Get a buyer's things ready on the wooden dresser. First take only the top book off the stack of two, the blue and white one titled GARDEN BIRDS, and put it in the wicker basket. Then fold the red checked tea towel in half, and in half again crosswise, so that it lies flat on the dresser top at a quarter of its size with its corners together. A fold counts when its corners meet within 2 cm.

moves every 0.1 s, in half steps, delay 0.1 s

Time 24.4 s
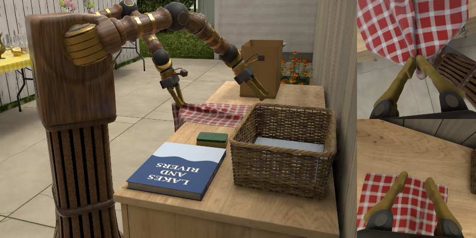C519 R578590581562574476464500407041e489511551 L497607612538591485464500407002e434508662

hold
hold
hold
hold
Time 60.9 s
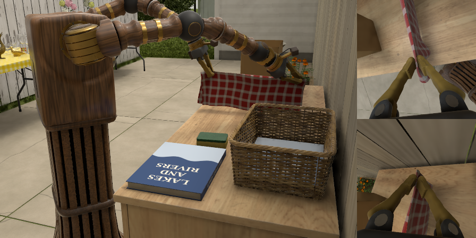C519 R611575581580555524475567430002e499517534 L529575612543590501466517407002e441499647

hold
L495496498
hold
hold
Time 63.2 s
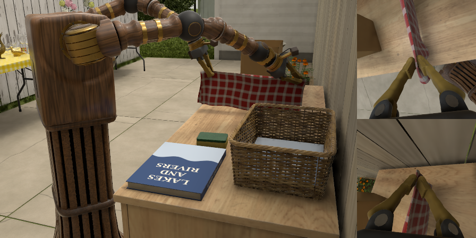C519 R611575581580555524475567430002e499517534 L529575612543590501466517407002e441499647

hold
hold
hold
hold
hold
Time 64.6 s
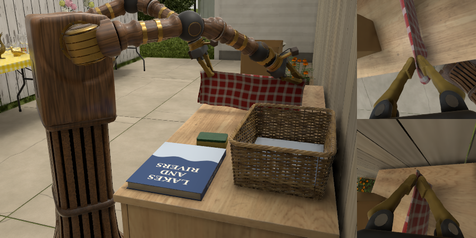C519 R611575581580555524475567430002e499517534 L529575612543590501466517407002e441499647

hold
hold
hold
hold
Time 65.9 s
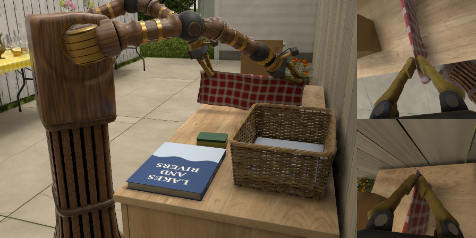C519 R611575581580555524475567430002e499517534 L529575612543590501466517407002e441499647

hold
hold
hold
hold
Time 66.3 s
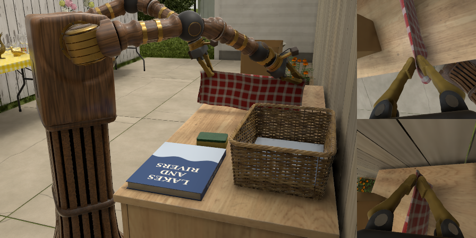C519 R611575581580555524475567430002e499517534 L529575612543590501466517407002e441499647

hold
hold
hold
hold
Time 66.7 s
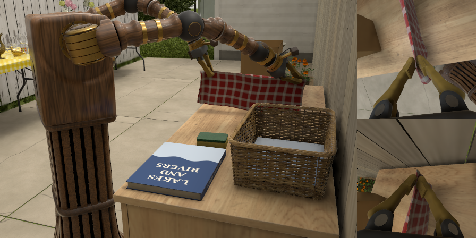C519 R611575581580555524475567430002e499517534 L529575612543590501466517407002e441499647

hold
hold
hold
hold
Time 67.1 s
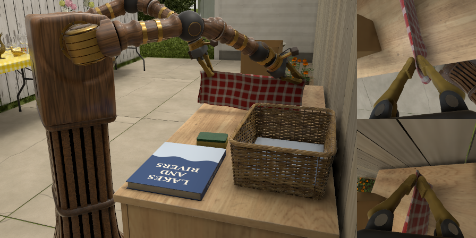C519 R611575581580555524475567430002e499517534 L529575612543590501466517407002e441499647

hold
hold
hold
hold
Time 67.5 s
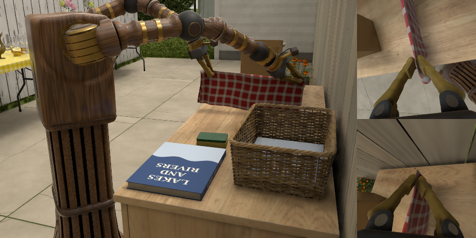C519 R611575581580555524475567430002e499517534 L529575612543590501466517407002e441499647

hold
hold
hold
hold
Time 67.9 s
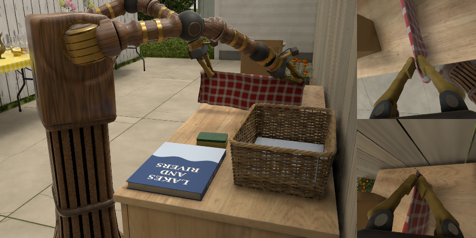C519 R611575581580555524475567430002e499517534 L529575612543590501466517407002e441499647

hold
hold
hold
hold
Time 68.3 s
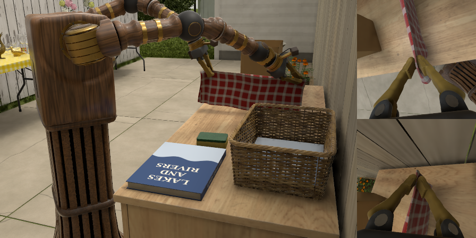C519 R611575581580555524475567430002e499517534 L529575612543590501466517407002e441499647

hold
hold
hold
hold
hold
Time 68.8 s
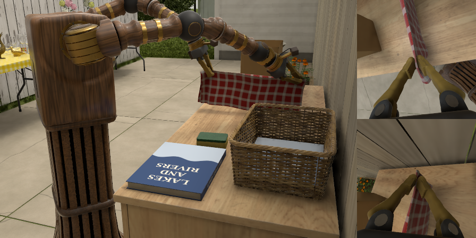C519 R611575581580555524475567430002e499517534 L529575612543590501466517407002e441499647

hold
hold
hold
hold
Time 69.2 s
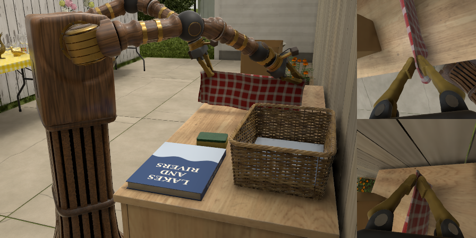C519 R611575581580555524475567430002e499517534 L529575612543590501466517407002e441499647

hold
hold
hold
hold
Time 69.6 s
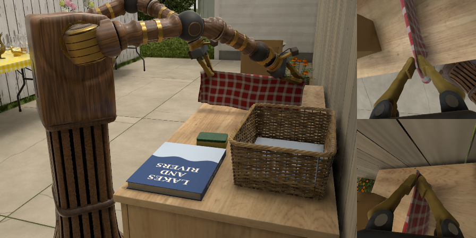C519 R611575581580555524475567430002e499517534 L529575612543590501466517407002e441499647

hold
hold
hold
hold
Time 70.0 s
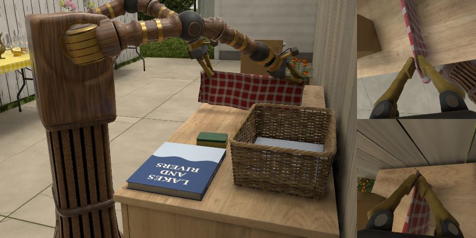C519 R611575581580555524475567430002e499517534 L529575612543590501466517407002e441499647

hold
hold
hold
R467514483496498500500 L488516481
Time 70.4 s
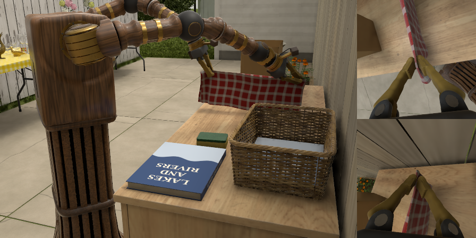C519 R611575581580555524475567430002e499517534 L529575612543590501466517407002e441499647

R461532466490498502500 L483532462
R455546445486498503500 L474544439
R450546434483500505500 L471542426
R448544424479500506500 L466540419498500501500
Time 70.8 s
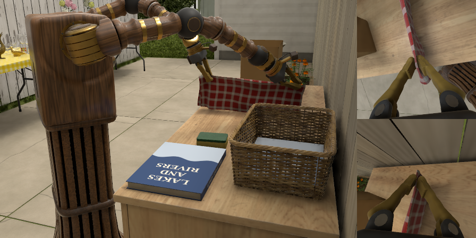C519 R608581573579558521473562426002e498513535 L527581604543590501466517407002e443500643

R447544420475500508500 L464540415
R449548419473500508500 L464542415496500501500
R452550422470500510500 L466544414494500502500
R453556424466500511500 L467548416493500503500
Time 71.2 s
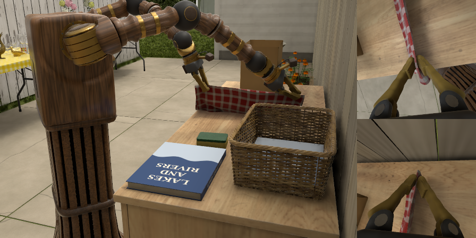C519 R603588560576564511470549418002e496509537 L522588591543590499466515407002e447501636

R455560423464500512500 L467554416493500503500
R456562423462500513500 L467558416493500503500
R457562424462500513500 L466560419493500503500
R460560426462500513500 L467558423490500502500
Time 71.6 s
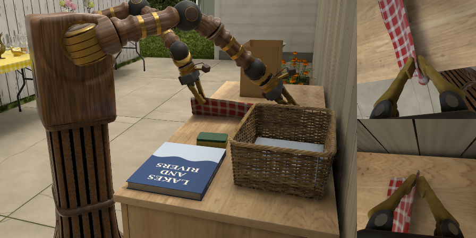C519 R599597547571570497467529410002e498510534 L517598577541591496466511407002e451507628

R461560429464500512500 L468558424490500502500
R465556434466500511500e518568480 L470554430488500503500
R468552440470500510500 L471550436489500504500
R476534460479498506500 L479534457491500504500
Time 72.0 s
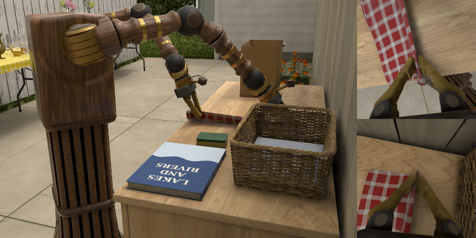C519 R595607536566573482465508407002e499515532 L513607566539591490466504406002e453513622

R479518480488498503500
hold
hold
hold
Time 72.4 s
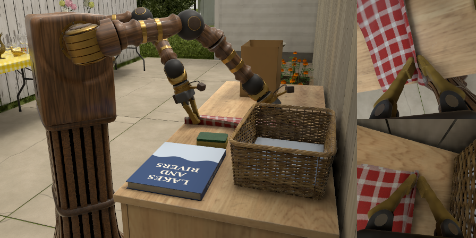C519 R594609533564573478465503406002e499516533 L512610563538592488466502406002e454516620

L495498498
hold
hold
hold
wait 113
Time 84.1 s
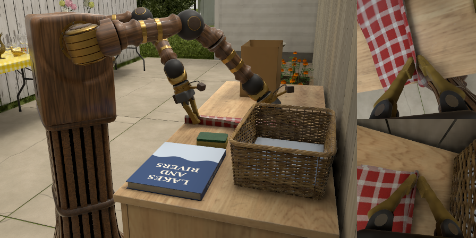C519 R594609533564573478465503406002e500516533 L512610563538592488466502406002e454516620

hold
hold
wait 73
R490494502500500500523 L496494500500500500523
R488484503500500500526 L494484500500500500526
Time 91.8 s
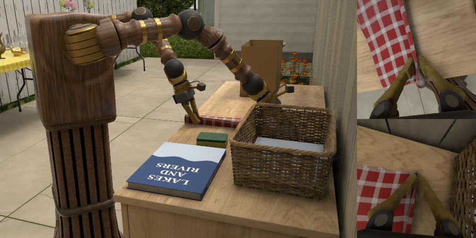C519 R594609533564573478465503406004e500516533 L512610563538592488466502406007e454516620

R483460505 L488458503
R471436509500494500515 L482432509499502498509
R459422521497480503500 L474414532499508498500
R444426533494462507500 L471408557499514498500
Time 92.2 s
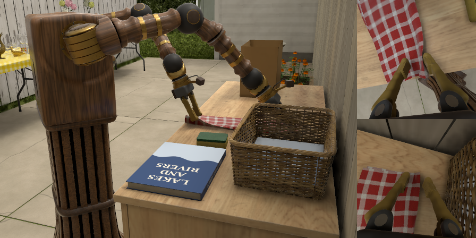C519 R591601534564574480467503406032e498507533 L510601564539591487465502406032e452509624

R435448543492444512500 L470420583497522499503
R429468549489432515505 L472432597497528497505
R426482551490426517500 L474444607495530498500
R424486552490424517503 L474450609497532497503
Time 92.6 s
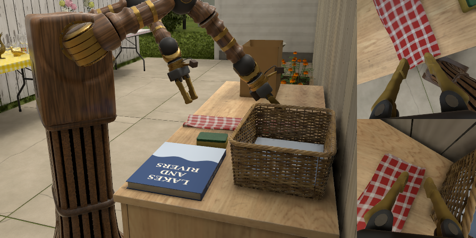C519 R582593541562578497500496400037e493494532 L506589579538590480452501412037e444500642

R426484551491422516500 L473452612497530497500
R426482553491422516500 L472452610497532497503
R429480549491422514500 L475450611497530497500
R431478549491424514505 L475450611497532497500
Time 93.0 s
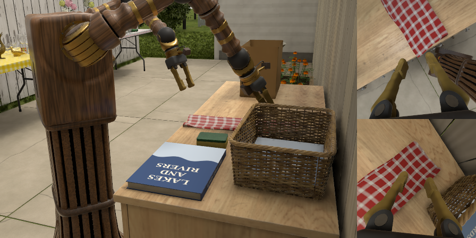C519 R572591549551585516542492410040e495489511 L503581597535589472438500422043e432500661

R432476546491424514500 L473452612497532497500
R432476546491424516503 L473450612497532497505
R431478542490424519500 L473452612497530497500
R433480542490424519500 L474452609497530497500
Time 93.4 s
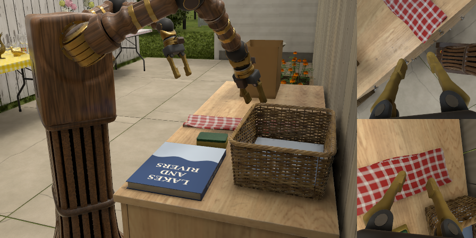C519 R562588557534590529576492436048e498495492 L499572616532588464425500434048e418504676

R436482538491430516500 L477456599497528497500
R444484533493440514500 L480462585497524499500
R462490519496462510500 L485474555498516501500
R478494509 L489486528498508501503
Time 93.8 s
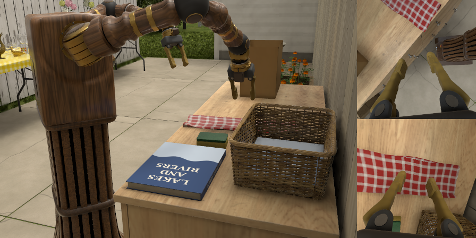C519 R553585564515593533594497467048e500502488 L496566631527587458416500445048e409508682

R492496501499494503500 L495496509500504500503
R495498498
hold
hold
hold
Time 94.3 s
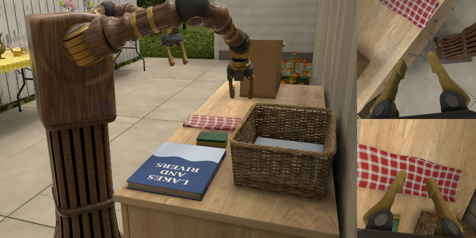C519 R552585564512594533595498469048e500502488 L496566632527587458415500447051e408509683

hold
R496526495504500499500
R495554493508500499500
R496584491512500497500
R496594491514500497500
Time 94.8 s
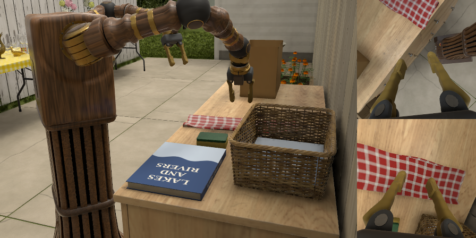C519 R552592564513592536595499469048e501506487 L496566632527587458415500447051e408509683

R497596493514500497500
R497588493512500497500
R495572493
R496552495506500498500
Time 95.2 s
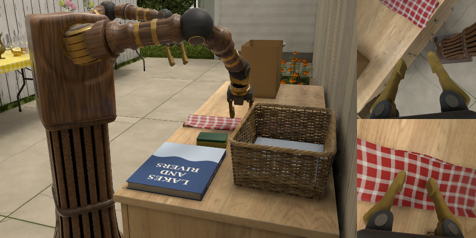C519 R553607563513589543595500470048e503517486 L496566632527587458415500447051e408509683

R495528498
R496510500501500497500
hold
hold
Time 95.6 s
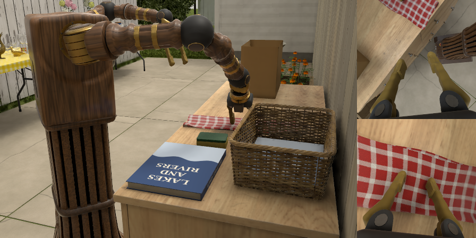C519 R553610563514589544595500470048e503519486 L496566632527587458415500447051e408509683

hold
R494508496496500501490 L497498499
R494506496494500502490
R494506496492500501490
R493506498490500502490
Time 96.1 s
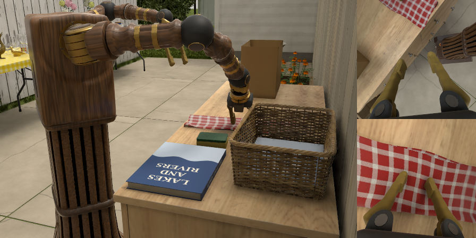C519 R553610563514589543595500470038e503518487 L496566632527587458415500447051e408509683

R493506498490500502490
R495504498490500502490
R494504496493500503490
R494504496493500503490
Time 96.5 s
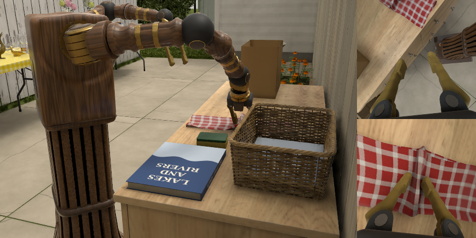C519 R553610563513591539595500470018e504517489 L496566632527587458415500447051e408509683

R494504496493500503491
R495502498492500501495
R495502498490500502500
R495500498492500501500
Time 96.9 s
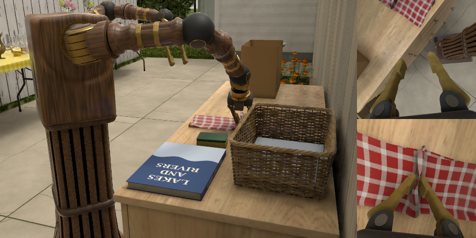C519 R553611563511593536595500470003e504517491 L496566632527587458415500447051e408509683

hold
hold
R497500497498500501490
hold
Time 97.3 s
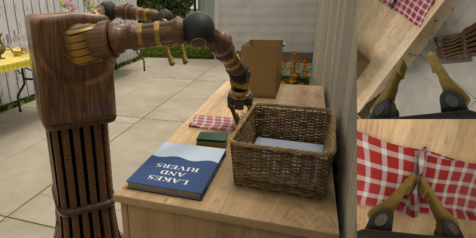C519 R553611563511594533595500470003e504517492 L496566632527587458415500447051e408509683

hold
hold
hold
hold
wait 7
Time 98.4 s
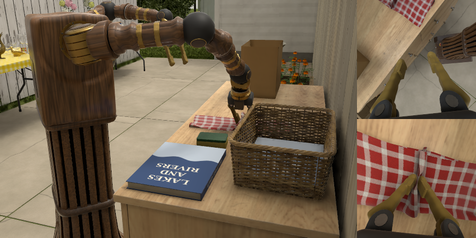C519 R553611563510594533595500470003e504517492 L496566632527587458415500447051e408509683

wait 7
R499472496498500494500e501494525
R502442495496500491500e498472522
R505408496494500485500e493452516
R507392495494500485500e491452510
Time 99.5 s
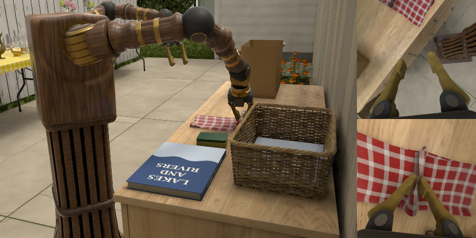C519 R553604562514594532595496470003e503510492 L496566632526587458415500447051e408509683

R509386494493500483500
R512386493493500483500
R518384491493500483500
R529384486493500481500
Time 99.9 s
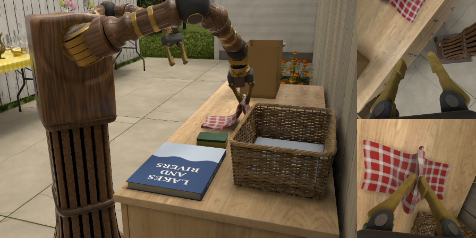C519 R556586562523593529594486470003e499499490 L496566632526587458415500447051e408509683

R546390482493500481500
R563396475493500481500
R579404471495500481500
R590414467495502483500
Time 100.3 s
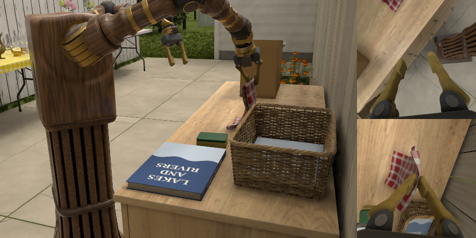C519 R566568559532591526593476471003e496493488 L496566632527587458415500447051e408509683

R587426465495502483500
R574440471495502487500
R546462480496500489500
R522478489
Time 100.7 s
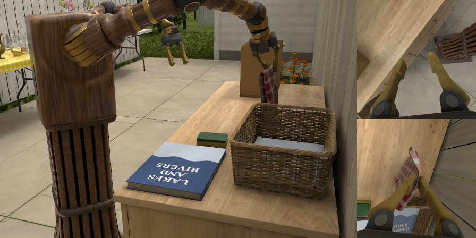C519 R579558554539589523590469471003e497494490 L496566632527587458415500447051e408509683

R504492494499500496500
hold
hold
hold
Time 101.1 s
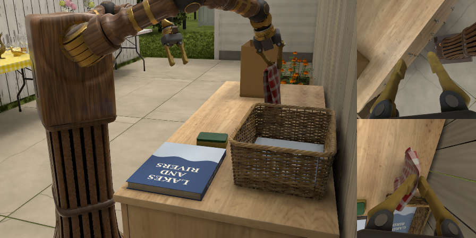C519 R580557554540589523590467471003e497494491 L496566632527587458415500447051e408509683

hold
hold
hold
hold
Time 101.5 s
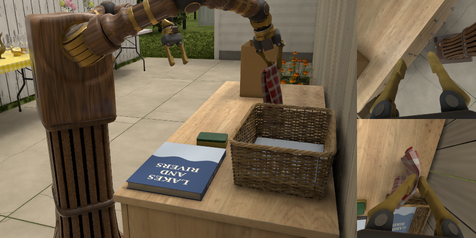C519 R580557554540589523590467472003e497494491 L496566632527587458415500447051e408509683

hold
hold
hold
hold
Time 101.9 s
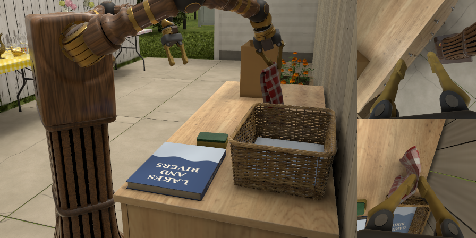C519 R580557554540589523590467472003e497494491 L496566632527587458415500447051e408509683

hold
hold
hold
hold
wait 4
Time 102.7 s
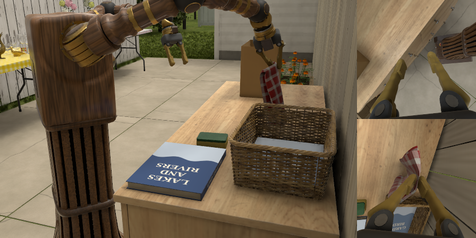C519 R580557554540589523590467471003e497494491 L496566632527587458415500447051e408509683

hold
hold
hold
hold
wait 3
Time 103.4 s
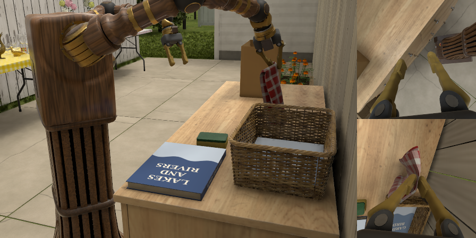C519 R580557554540589523590467472003e497494491 L496566632527587458415500447051e408509683

hold
hold
hold
hold
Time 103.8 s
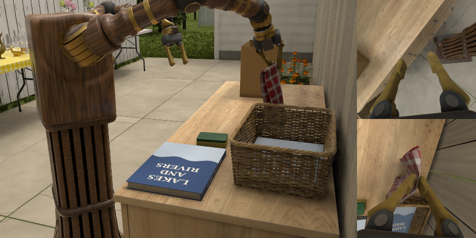C519 R580557554540589523590467472003e497494491 L496566632527587458415500447051e408509683

hold
hold
hold
hold
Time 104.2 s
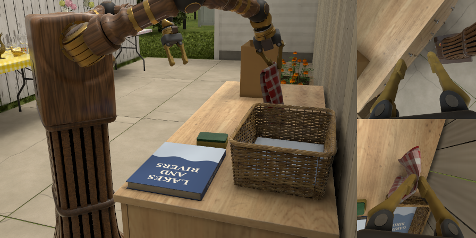C519 R580557554540589523590467472003e497494491 L496566632527587458415500447051e408509683

hold
hold
hold
hold
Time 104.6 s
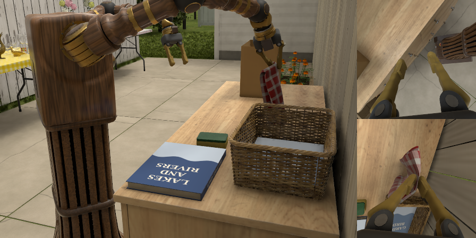C519 R580557554540589523590467471003e497494491 L496566632527587458415500447051e408509683

hold
R494498496503500514500
R494500496508500527500
R494502496512500541500
R491504495513500544500
R480506499514498546500
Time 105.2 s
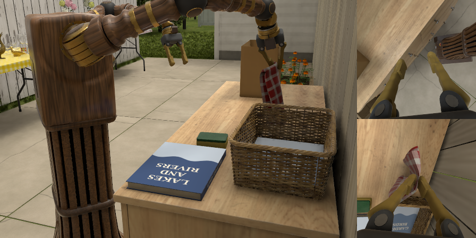C519 R581558553526593527594482470003e500500495 L496566632527587458415500447051e408509683

R476504499511498539500
R478504498508500525500
hold
R476504499
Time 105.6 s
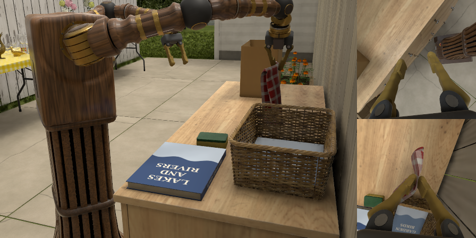C519 R581558554507594533595504470003e503507504 L496566632527587458415500447051e408509683

hold
hold
hold
hold
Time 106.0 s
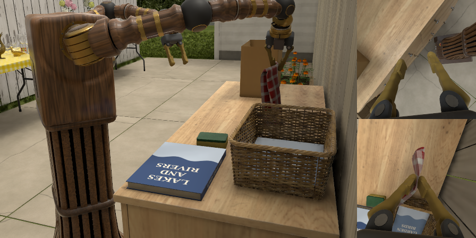C519 R580558554506594533595504470003e503507504 L496566632527587458415500447051e408509683

hold
R477502496
hold
hold
hold
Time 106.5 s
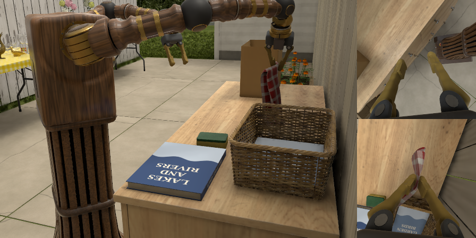C519 R580558554507594533595504470003e503507503 L496566632527587458415500447051e408509683

hold
hold
hold
hold
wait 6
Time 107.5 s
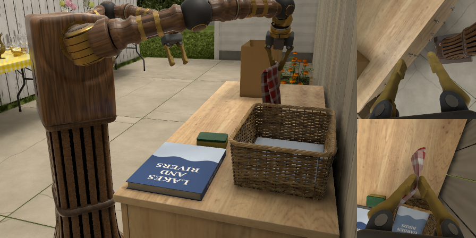C519 R580558554507594533595504470003e503507503 L496566632527587458415500447051e408509683

hold
hold
hold
hold
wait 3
